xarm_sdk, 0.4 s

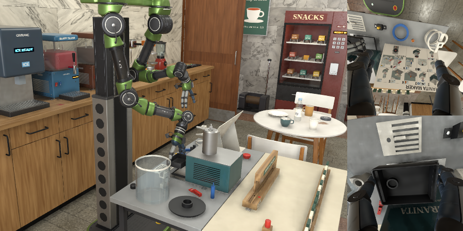R 360 -36 855, -7 -1 -100, 1 100 -1, 126, tips 0 -72 145, 12 72 147, -12 72 146. L 269 285 1092, 18 1 -98, -4 100 0, 126, tips 0 75 145, 12 -74 147, -12 -74 147. Base. Camera 1189 -1554 1623, -47 84 -29, 87 50 3
right.set_servo_cartesian([359.7, -35.9, 854.8, -179.6, -3.8, 179.3])
right.set_gripper_position(850)
right.move_thumb(0.0, -71.7, 145.5)
right.move_index(11.5, 72.1, 146.6)
right.move_middle(-11.5, 71.9, 146.4)
left.set_servo_cartesian([268.8, 285.4, 1092.4, -180.0, 10.2, -177.9])
left.set_gripper_position(850)
left.move_thumb(0.0, 75.2, 145.4)
left.move_index(11.5, -74.1, 146.5)
left.move_middle(-11.5, -74.1, 146.5)
base.move(0.0, 0.0, 0.0)

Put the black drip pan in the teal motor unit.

right.set_servo_cartesian([381.9, -1.7, 822.5, -179.8, -6.6, 179.3])
right.set_gripper_position(754)
right.move_thumb(0.0, -46.2, 150.8)
right.move_index(11.5, 52.2, 151.6)
right.move_middle(-11.5, 51.0, 151.4)
left.set_servo_cartesian([269.4, 285.9, 1092.0, -179.9, 10.1, -177.9])
base.move(0.1, 0.0, 0.0)
